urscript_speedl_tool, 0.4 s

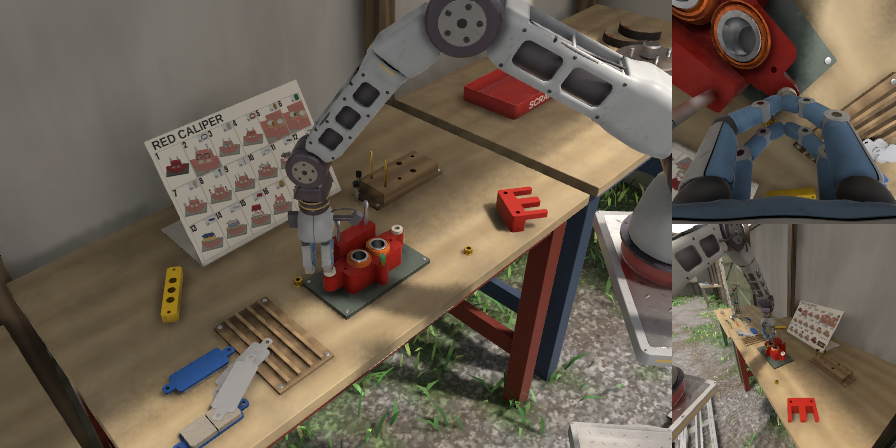R -74 851 971, 1 100 1, -5 1 -100, 0, tips 19 -8 143, 18 4 144, -18 6 145, -18 -6 145. Base. Camera 1752, -3 61 79, 100 5 0

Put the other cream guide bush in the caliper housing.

speedl(in_tool([0.001, 0.002, -0.022, 0.00, 0.00, 0.00]), a=5)
rq_move(255)
set_thumb([0.000, 0.000, 0.000])
set_index([0.000, 0.000, -0.002])
set_middle([0.000, 0.000, 0.000])
set_ring([0.000, 0.000, 0.000])
set_base([0.000, 0.000, 0.000])
